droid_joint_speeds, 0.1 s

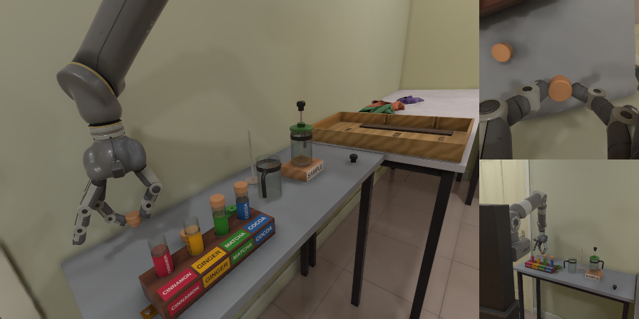R joints 7 66 23 72 -44 54 -51, 726 75 104, 1 0 -100, 50 87 1, 25, tips 0 -24 175, 30 102 173, 0 24 178, -30 101 174. Torso joints 931. Base. Camera 250 297 382, 56 -75 -36, -82 -56 -10

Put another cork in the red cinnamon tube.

[0.00, -0.55, -0.01, 0.86, 0.12, -0.39, 0.90, 0.93, 0.000, 0.000, 0.000, 0.000, -0.037, 0.021, 0.000, 0.000, 0.000, 0.000, 0.000, 0.000, 0.023, 0.000, 0.000, 0.00]
